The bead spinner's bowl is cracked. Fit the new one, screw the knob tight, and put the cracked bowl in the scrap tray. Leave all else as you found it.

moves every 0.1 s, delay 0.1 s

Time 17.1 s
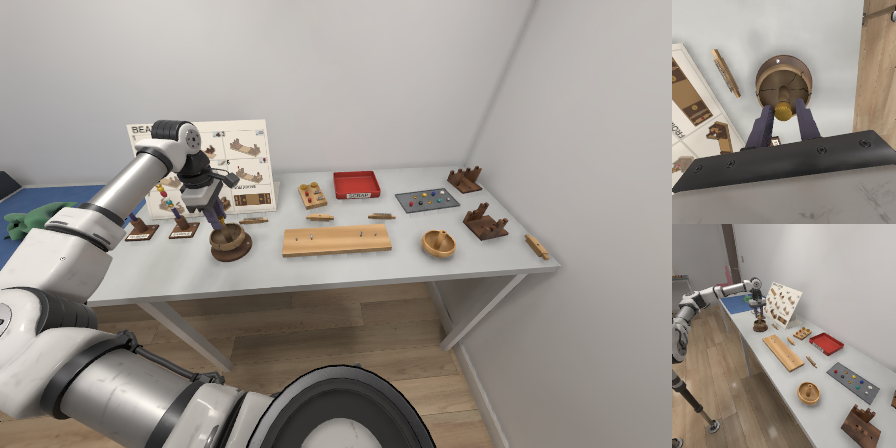C543 R419605368500600500496500400031e413563279

R500500500500559500500
R500500500501559500500
R500500500501559500500
R500500500501555500477
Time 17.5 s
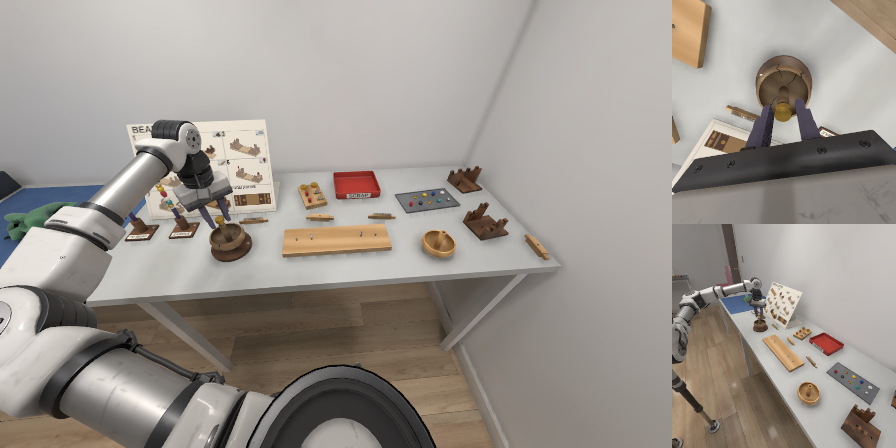C543 R419605368500600500423500437031e413563279

R500500500500538501500
R500500500500519501500
R500500500500507500500
hold
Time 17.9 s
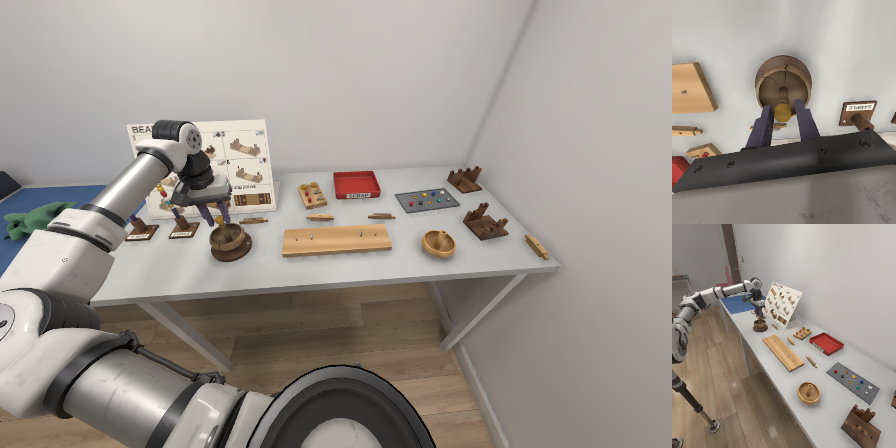C543 R419605368500600500402500478024e413564279

hold
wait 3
R499500500500475500500
R499500500499452500500
R499500500499440500500
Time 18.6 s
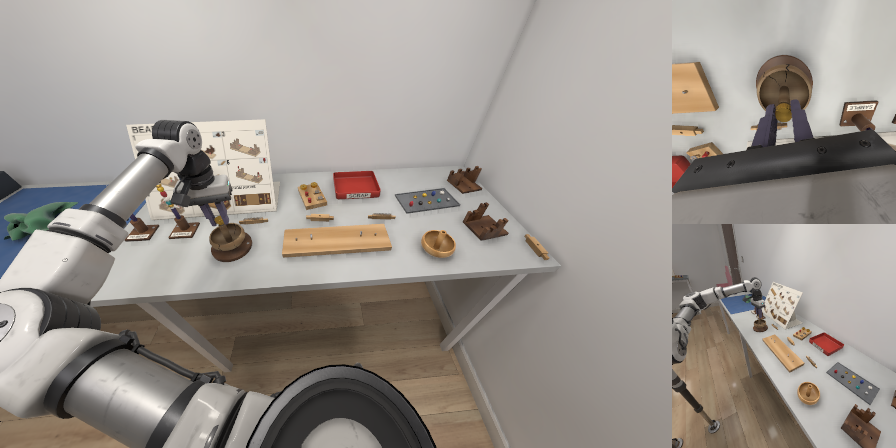C543 R420605368500600500405500468020e413564279

R499500500500439500500
R499499500500439500500
R499499500499439500500
R499499500499438500500
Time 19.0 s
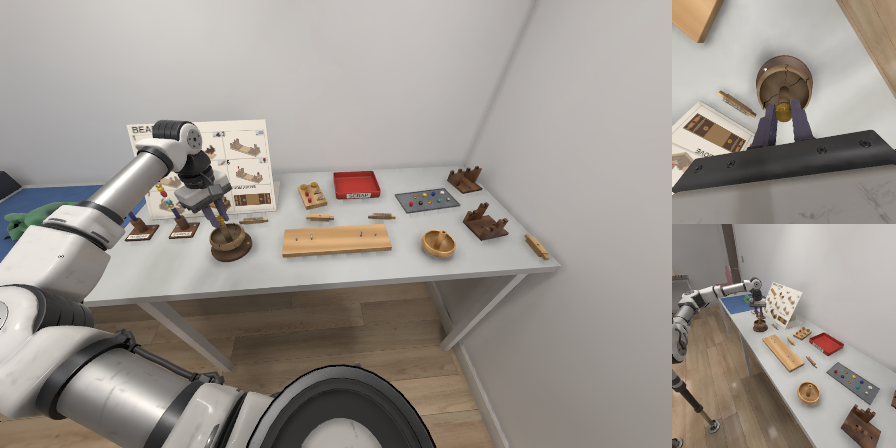C543 R420605368500600500451500413020e413562279

R499499500500438500500
R499499500500439500500
R499499500499439500500
R499499500499439500500
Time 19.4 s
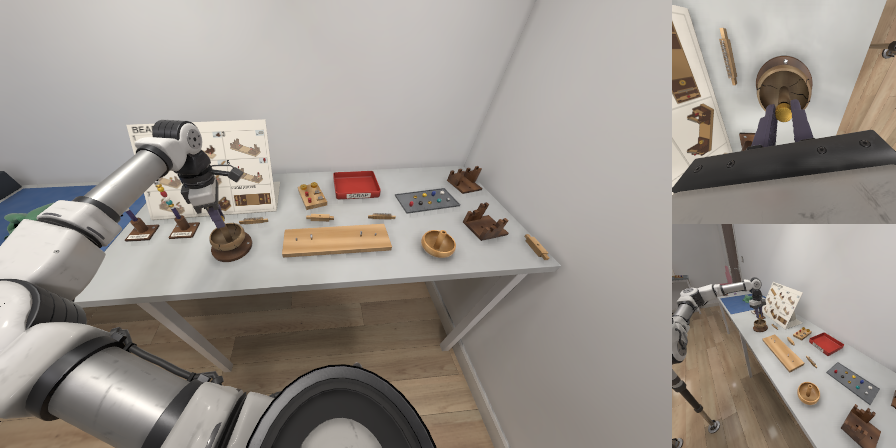C543 R420605368500600500544500410020e414558278

R499499500500440500500
R499499500500440500500
R499498500500440500500
R499498500500439499500
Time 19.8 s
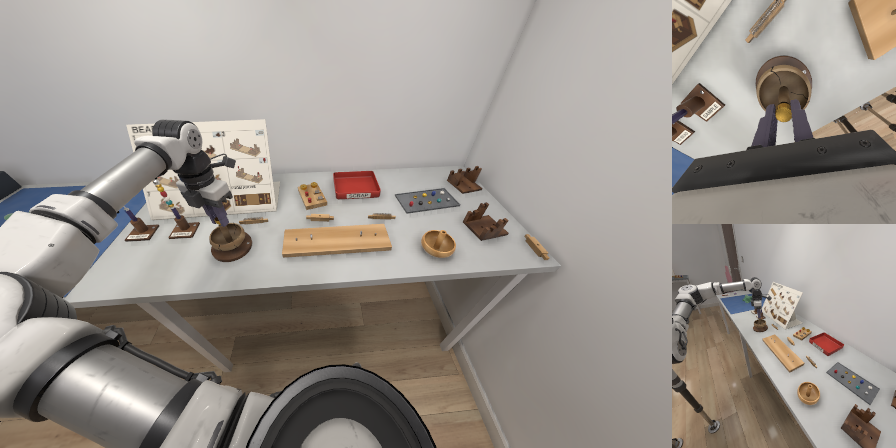C543 R419605368500600500597500475020e415554278

R499498500499439499500
R499498500499440499500
R499498500500440500500
R499498500500440500500e503490499
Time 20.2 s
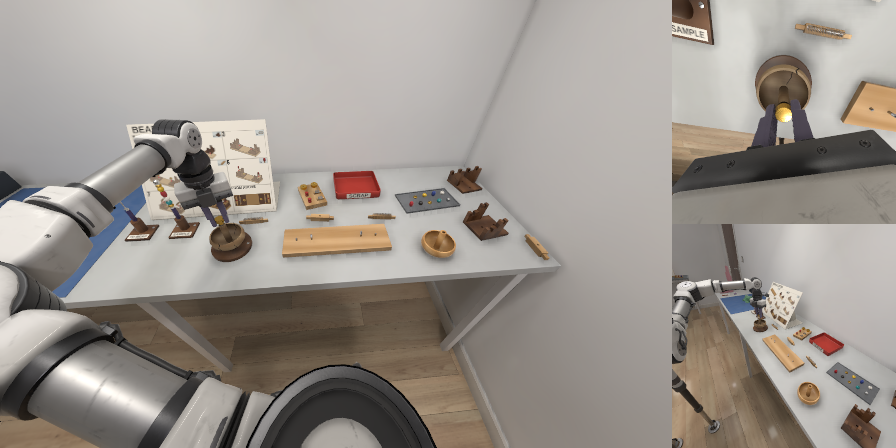C543 R419605367500600500582500557020e416550277

R499498500500440500500e500500500
R499498500499440500500
R499498500499439500500e501498501
R499498500499439500500e499502500
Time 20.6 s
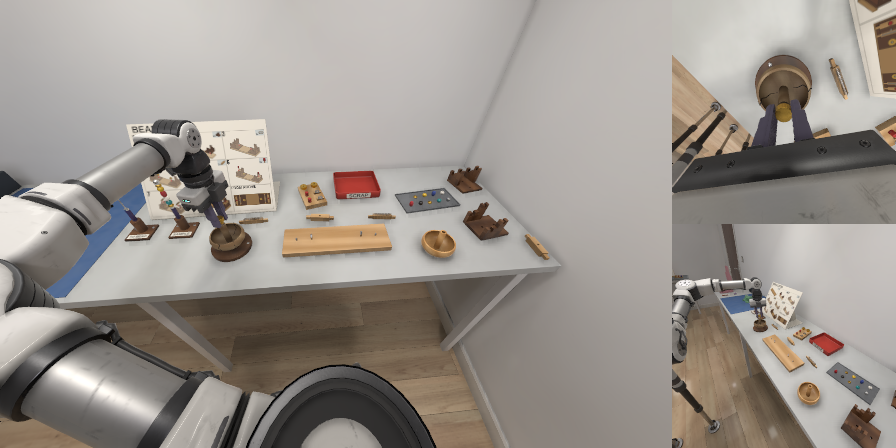C543 R419605367500600500522500598020e417548277

R499497500499440500500
R499497500499440500500
R499497500499444500500e505489500
R499497500499464500500
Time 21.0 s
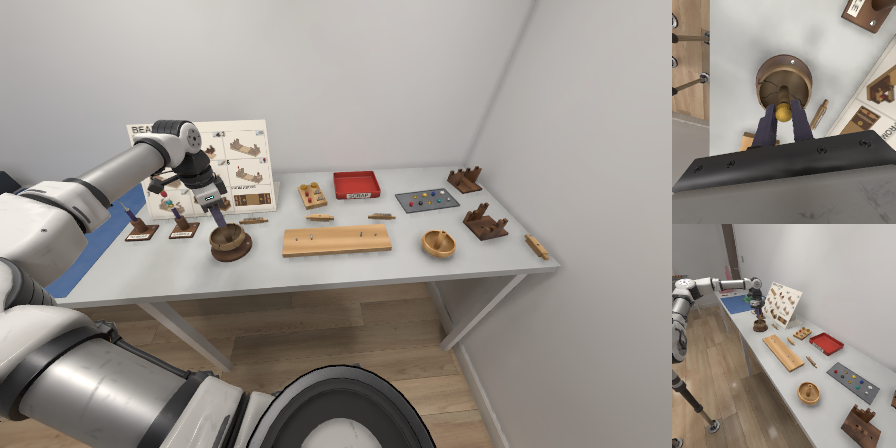C543 R419605367500600500432500573020e417547277

R499497500500485500500
hold
hold
R499499500500502500511
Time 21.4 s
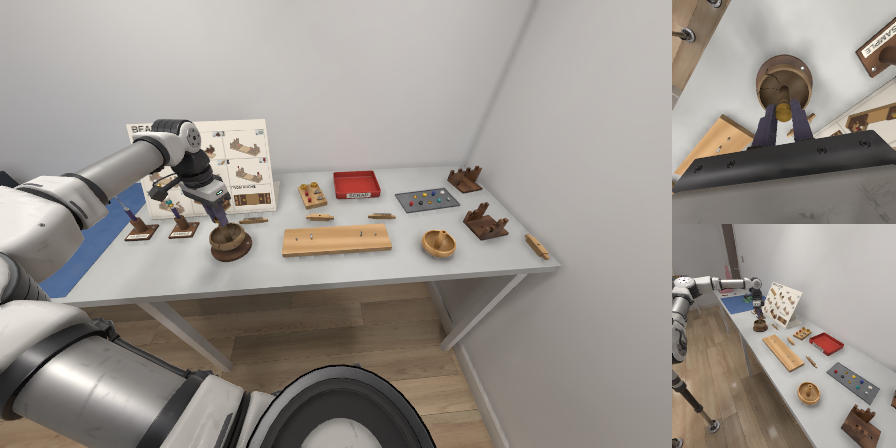C543 R419605367500600500412500547020e418545277

R499500500500507500500
R499500500500526501500
R499500500500546501500
R500501500500557500500
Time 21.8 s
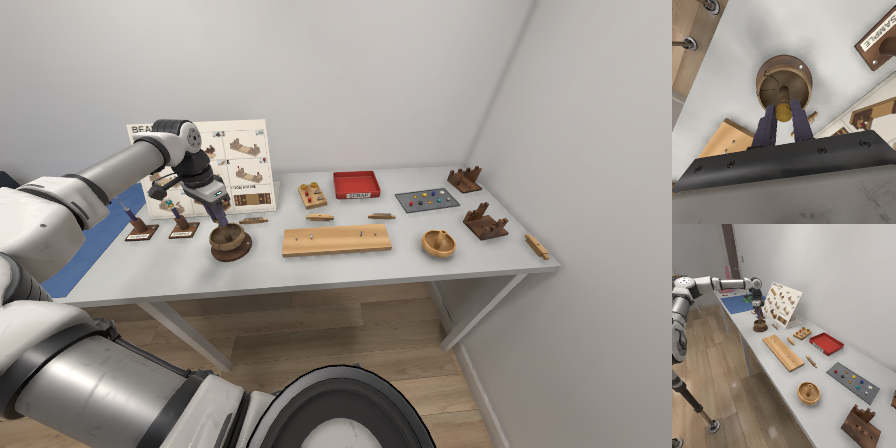C543 R419605368500600500420500560027e418546277

R500501500500559500500
R500500500501559500500
R500500500501559500500
R500500500500559500500
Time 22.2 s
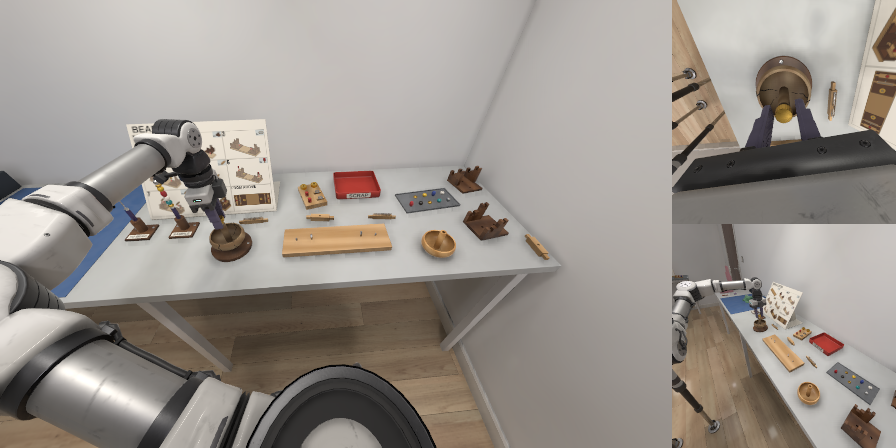C543 R419605368500600500490500599031e416550277

R500500500500559500500
R500500500500559500500
R500500500501559500500
R500500500501560500500
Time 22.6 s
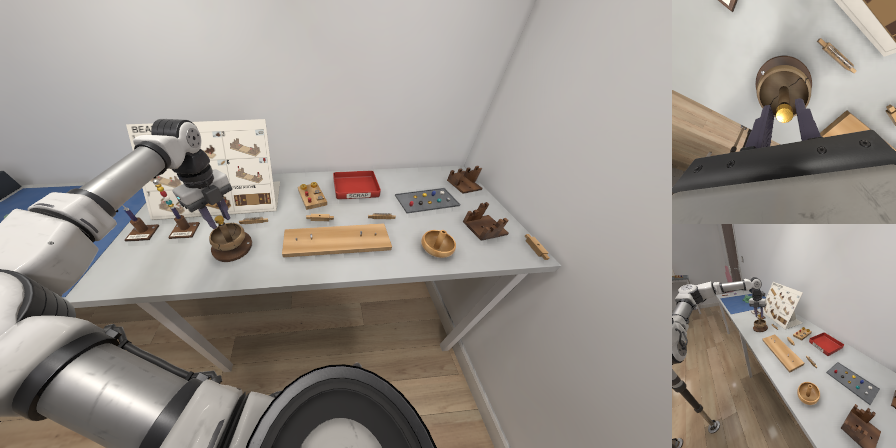C543 R419605368500600500559500581031e415555278

R500500500500559500500
R500500500500559500500
R500500500501559500500
R500500500501559500500
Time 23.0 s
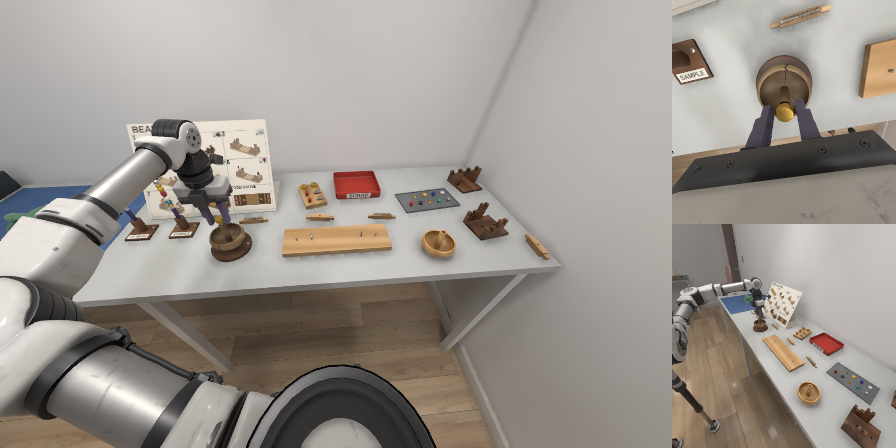C543 R419605368500600500600500509031e414558278

R500500500500559501500
R500500500500559501500
R500500500500559500500
R500500500500559500500
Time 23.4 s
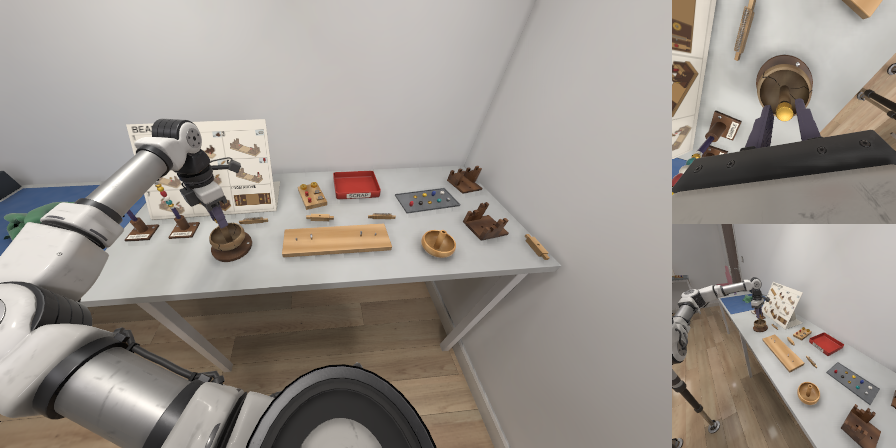C543 R419605368499600500565500424031e413561279

R500500500501559500500
R500500500501559500500e500500501
R500500500500559500500e501493499
R500500500500559500500
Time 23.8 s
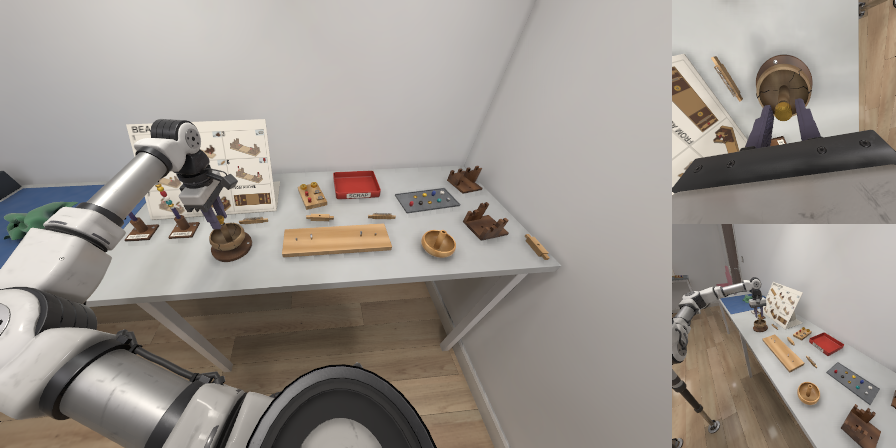C543 R419605368500600500487500401031e413563279

R500500500500559500500
R500501500500559500500
R500500500501556500477
R500500500501539500500
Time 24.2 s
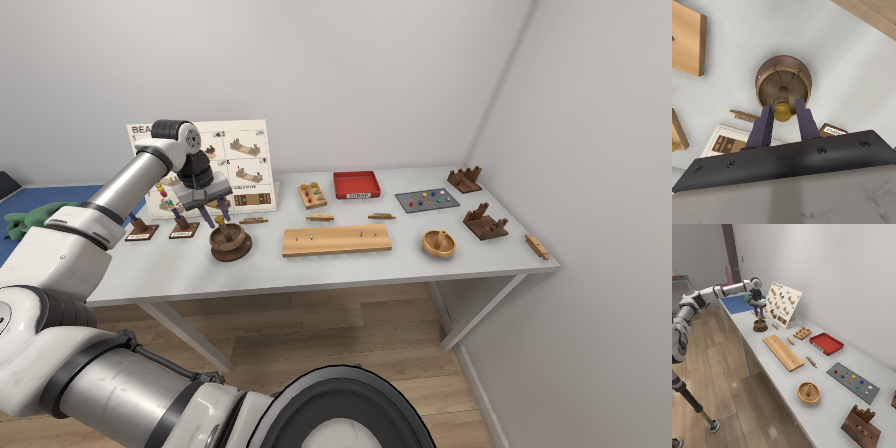C543 R419605368500600500417500444031e413563279

R500500500500519501500
R500500500500506501500
hold
R499500500500500500500
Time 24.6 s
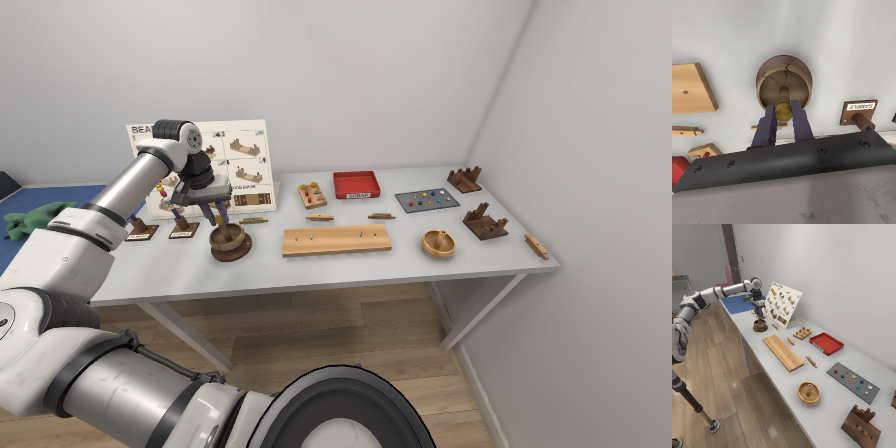C543 R419605368500600500402500478021e413564279

hold
hold
hold
R499500499500476500500
R498499499499452500500
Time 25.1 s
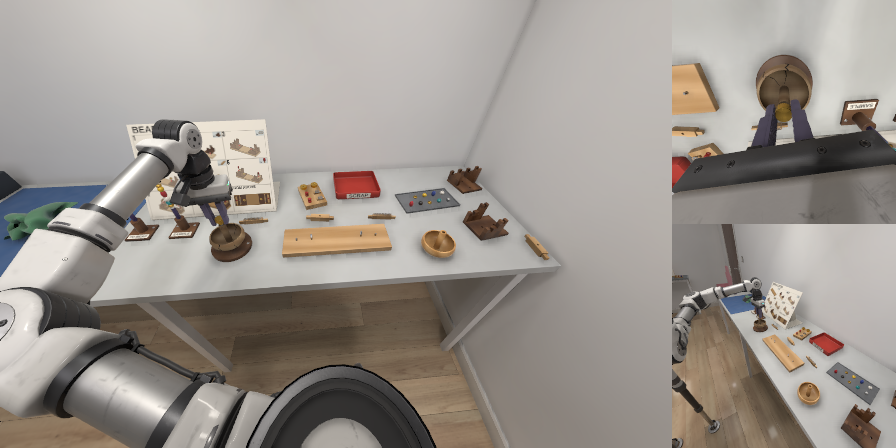C543 R419605368500600500403500476020e413564279

R499499499499440500500
R499499499500439500500
R499499500500439500500
R499499500499439500500
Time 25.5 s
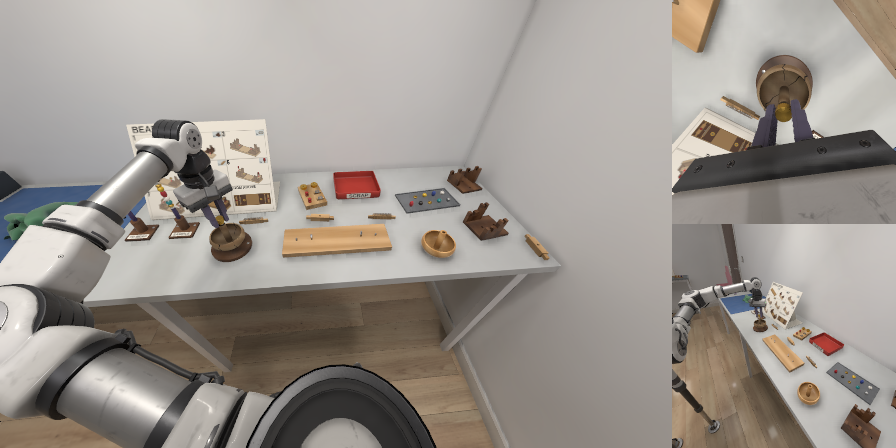C543 R419605368500600500451500413020e413562279

R499499500500439500500
R499499500500439500500
R499499500499439500500
R499499500499438500500
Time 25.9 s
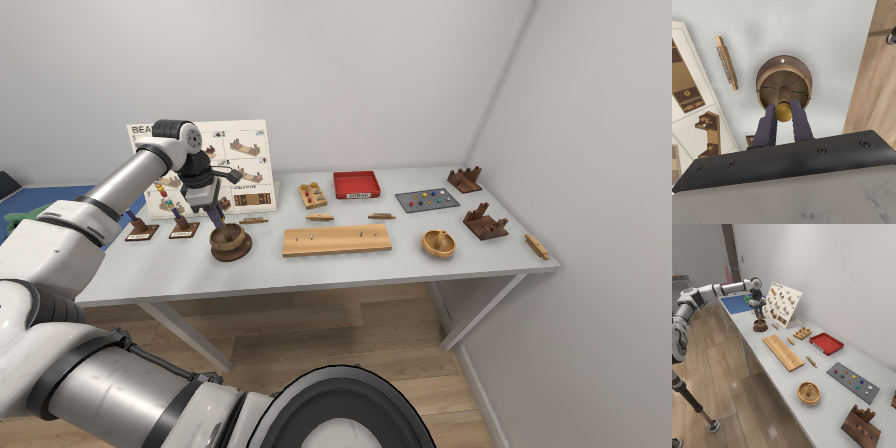C543 R419605368500600500534500406020e414559278

R499499500500438500500
R499498500500439500500
R499498500500439500500
R499498500500439500500
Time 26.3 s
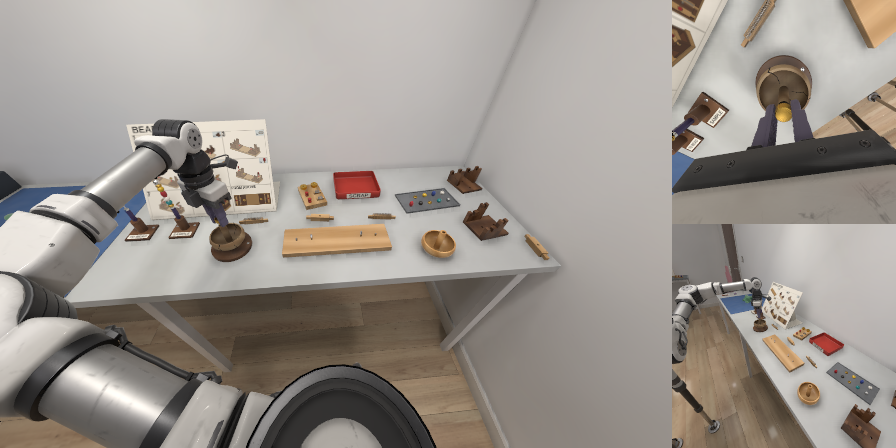C543 R419605367500600500589500454020e415555278

R499498500500439500500
R499498500500439499500
R499498500500439499500
R499498500500438500500
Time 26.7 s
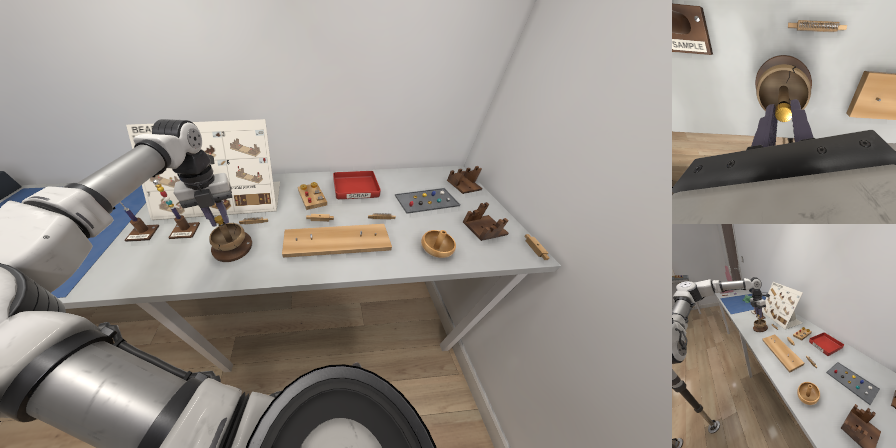C543 R419605367500600500588500547020e416551277

R499498500499438500500e502495500
R499498500499439500500e500502501
R498498500500439500500
R498497500500439500500e500499500
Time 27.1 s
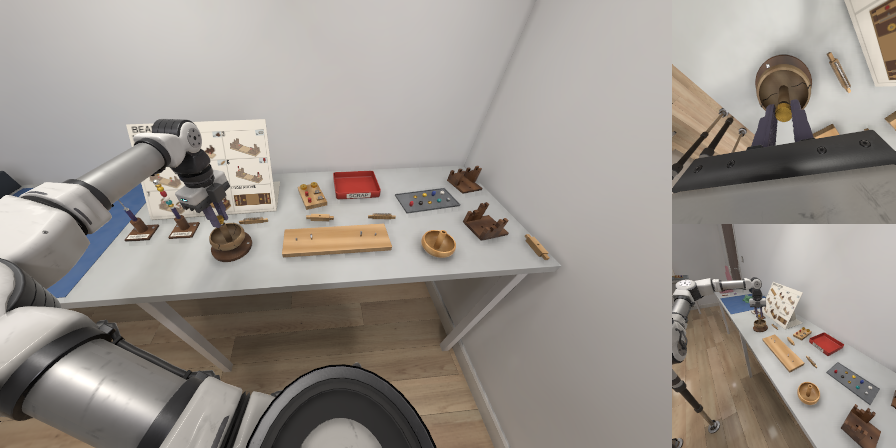C543 R420605367500600500522500597020e417548277

R498497500499439500500e500500501
R499497500499439500500
R499497500499439500500
R499497500499443500500
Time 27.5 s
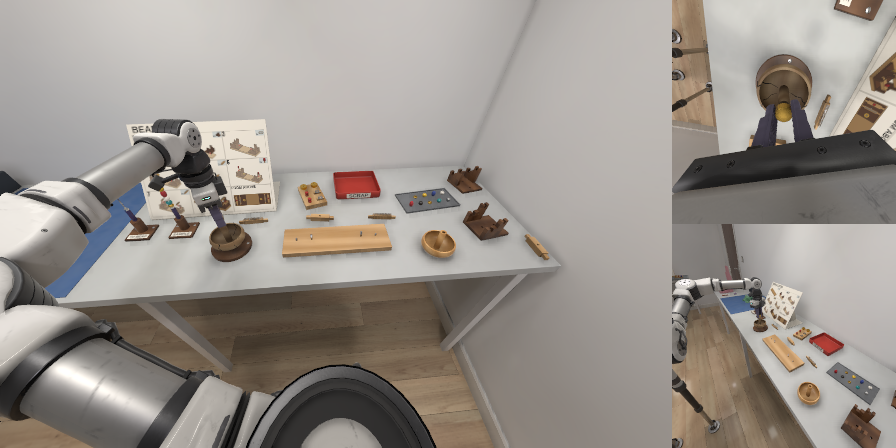C543 R420605368500600500441500581020e417548277

R498497500500463500500e503493500
R499497500500485500500
hold
hold
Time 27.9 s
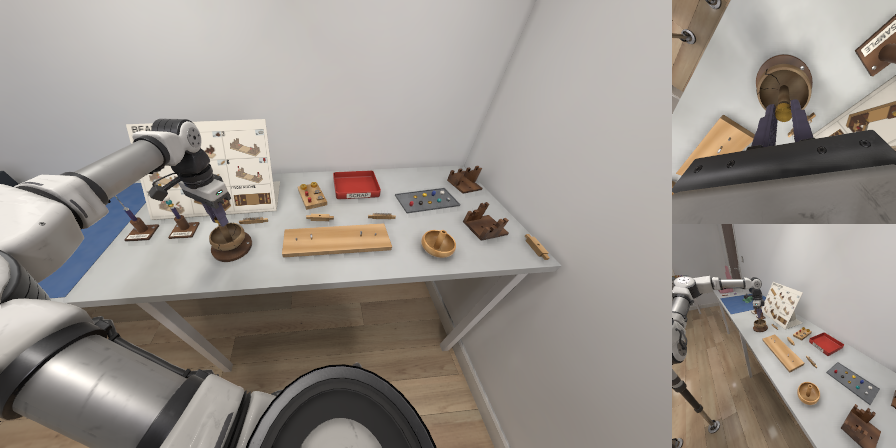C543 R420605367500600500412500548020e418544277

R499498500500501500511
R498499500500506500500
R498500500500526500500
R498500500500548500500
R499500500500559500500
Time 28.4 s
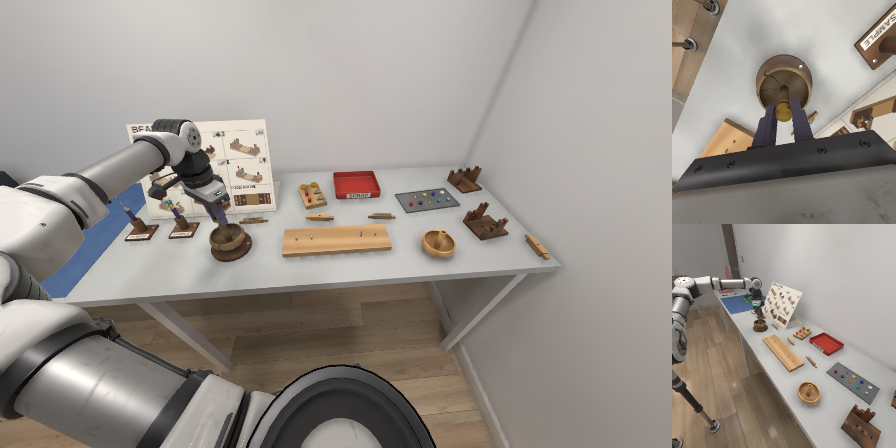C543 R419605368500600500421500561020e418545277

R500500500501561500500
R500500500501561500500
R500500499501561501500
R500500500500562501500
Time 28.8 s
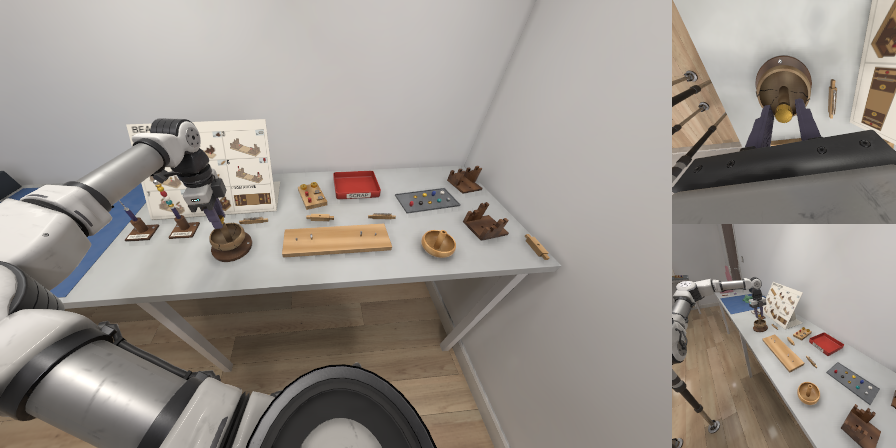C543 R419605368500600500494500600031e416550277

R500500500500562500500
R500500500500561500500
R500500500501561500500
R500500500501561500500
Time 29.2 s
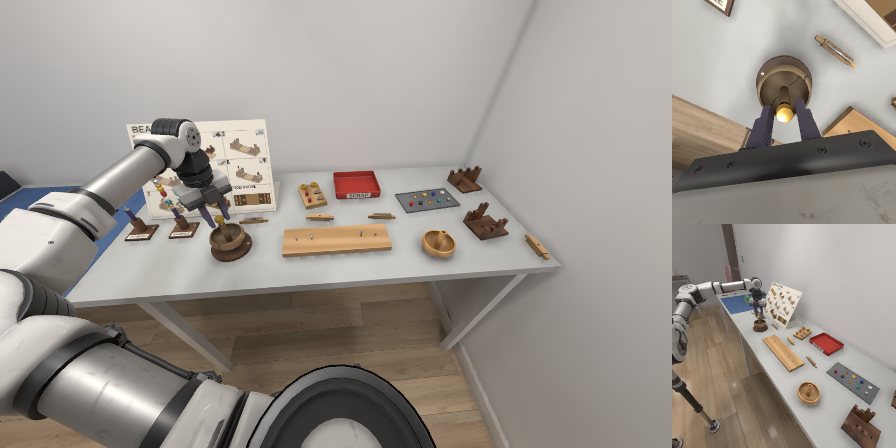C543 R419605368500600500573500569031e415555278

R500500500500561500500
R500500500500561500500
R500500500500561500500
R500501500501561500500
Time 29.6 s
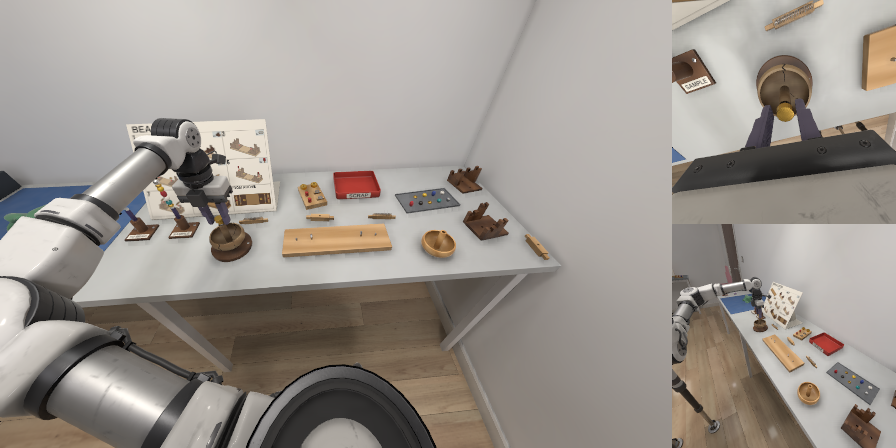C543 R419604368500600500599500488031e414558278

R500500500501562500500
R500500500500562500500
R500500500500558500477
R500500500500540500500
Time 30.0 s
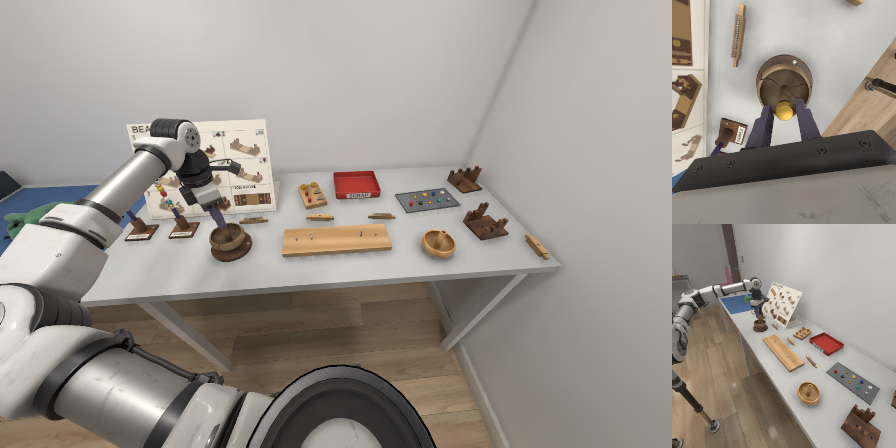C543 R419605368500600500554500416031e413561279

R500500500500520500500
hold
hold
hold
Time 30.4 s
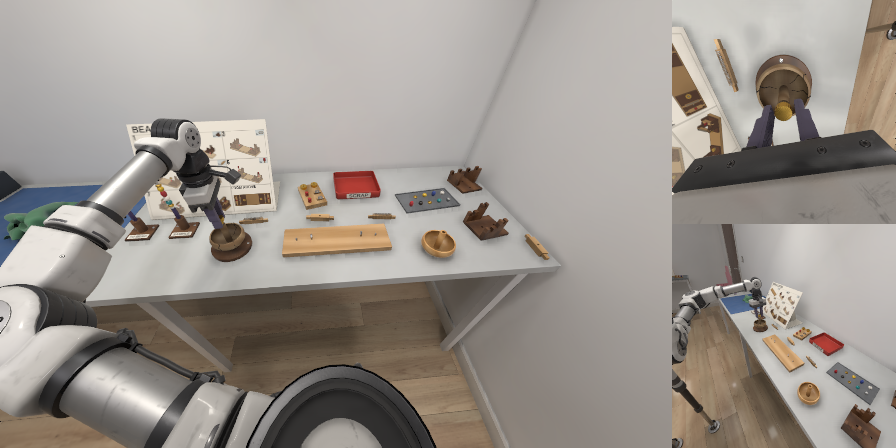C543 R419605368500600500519500402029e413563279

hold
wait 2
R500500500500475500500
R500499500500451500500
R500499500500439500500
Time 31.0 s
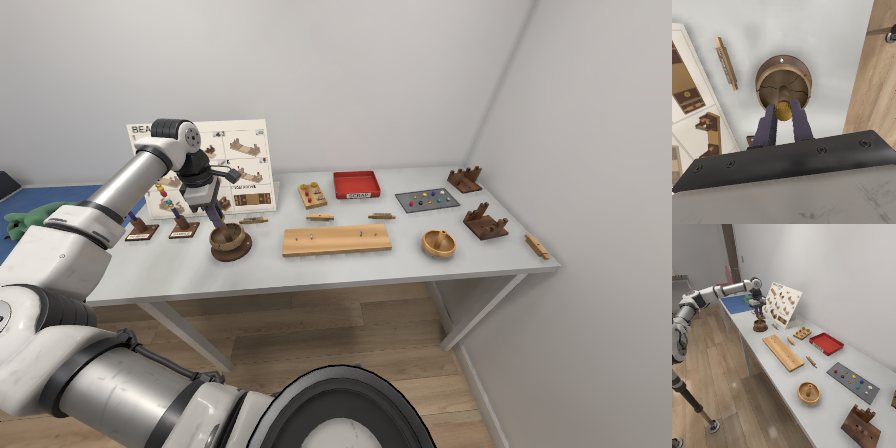C543 R419605367500600500531500405020e413562279

R500499501500438500500
R500499501499437500500e501495499
R500499501499437500500
R499498501500437500500
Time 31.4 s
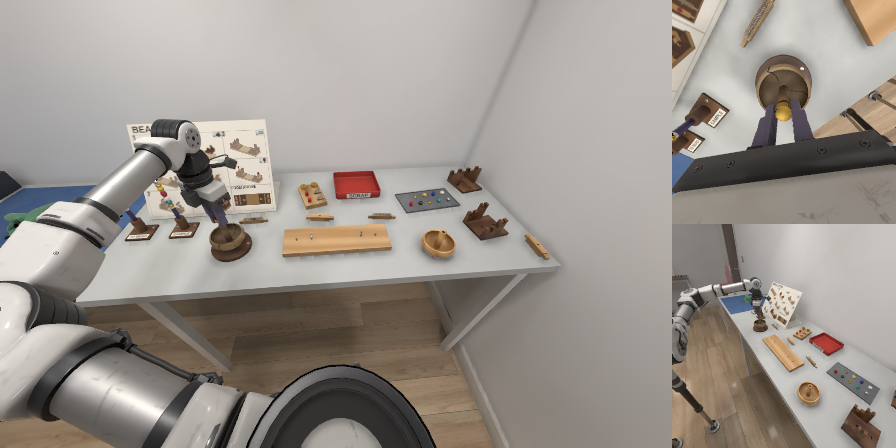C543 R419605367500600500588500453020e414559278

R499498502500437500500
R499498502500437500500
R498498502500437500500
R498498501500438500500
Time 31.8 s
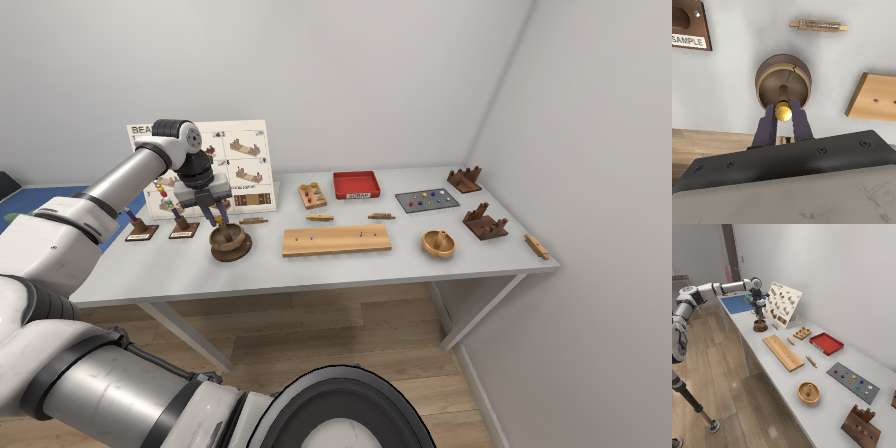C543 R420605367500600499592500540020e414556278

R498497501500437501500
R498497501500437501500
R497497501500437501500
R497497500499437500500e504489500
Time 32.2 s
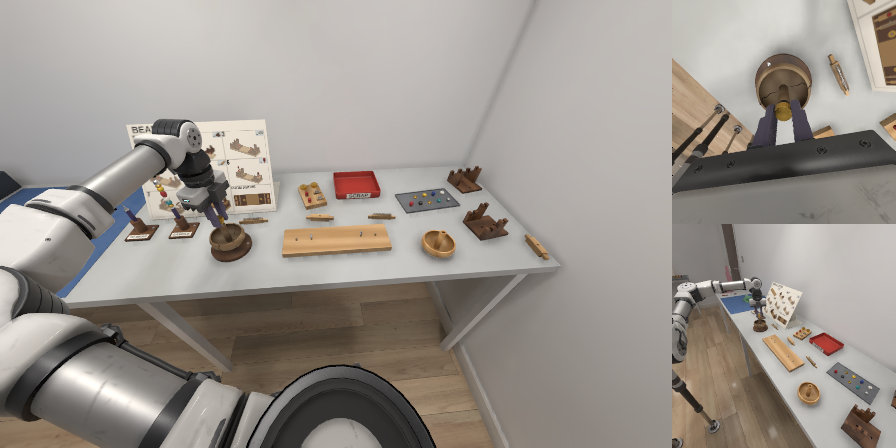C543 R420605367500600500516500599020e415551277

R497497500499437500500
R498497500499437501500
R498498499499441501500
R499499500500462500500
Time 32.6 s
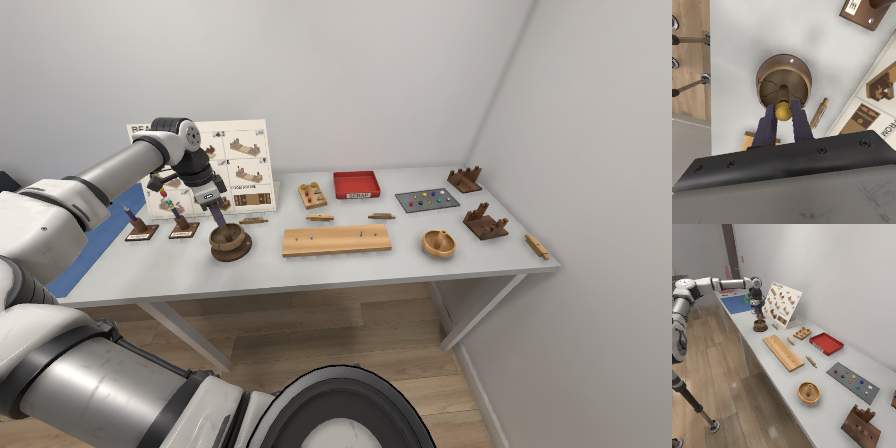C543 R419604368500600500433500574020e417546277

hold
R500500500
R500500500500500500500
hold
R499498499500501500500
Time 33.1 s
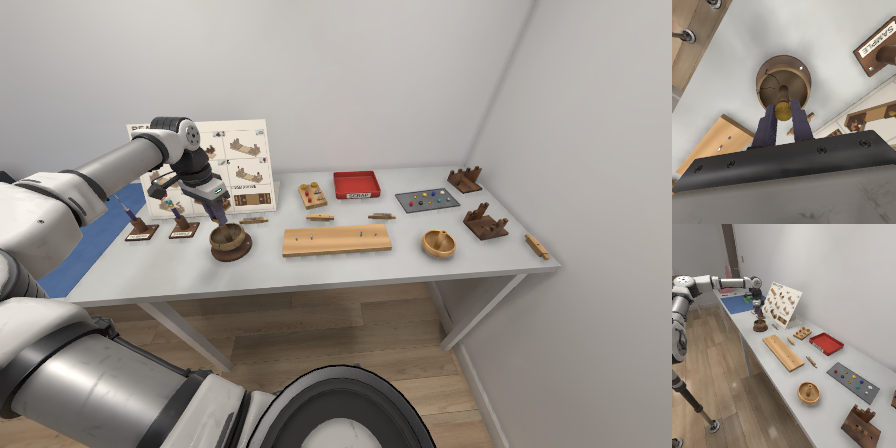C543 R419604368500600500412500548020e418544277

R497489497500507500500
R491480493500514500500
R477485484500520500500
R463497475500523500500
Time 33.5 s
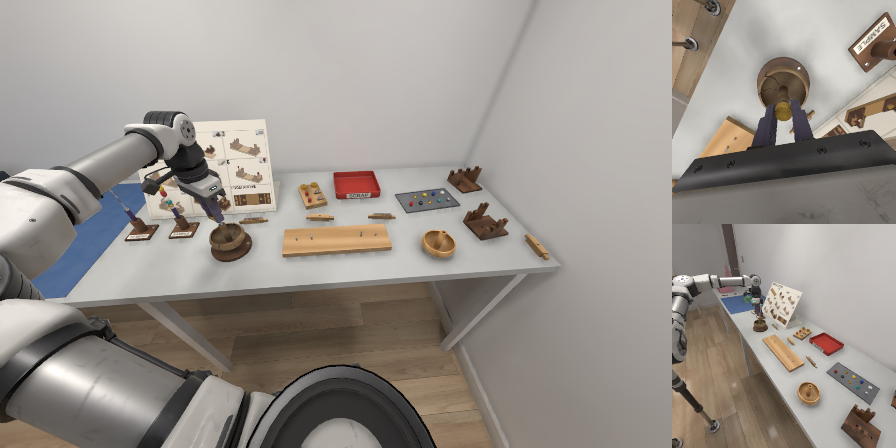C543 R418601367500600500415500553021e419543276

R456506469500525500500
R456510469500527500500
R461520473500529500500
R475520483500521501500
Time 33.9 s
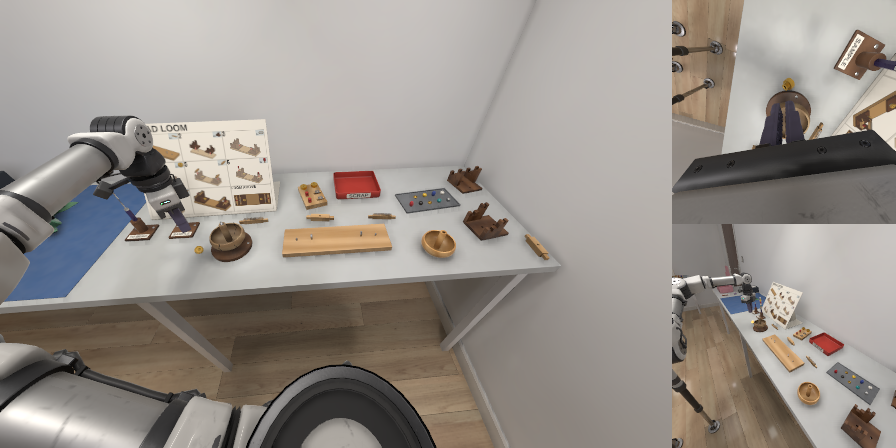C543 R403600357500600500438500578007e415547266

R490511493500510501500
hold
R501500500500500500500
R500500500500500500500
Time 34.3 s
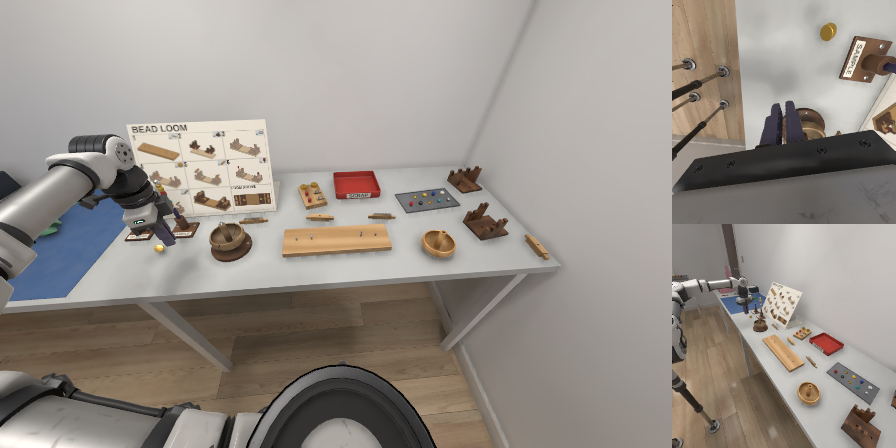C543 R394605350500600500459500591007e413550262

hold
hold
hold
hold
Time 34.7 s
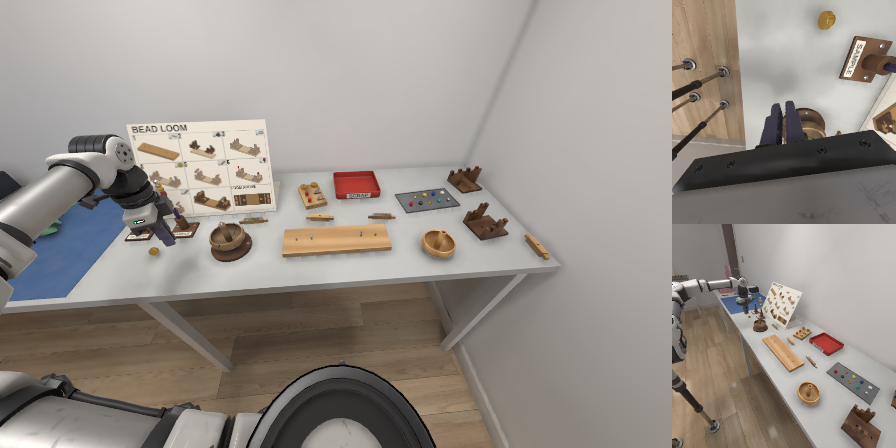C543 R394605350500600500459500591007e413550262

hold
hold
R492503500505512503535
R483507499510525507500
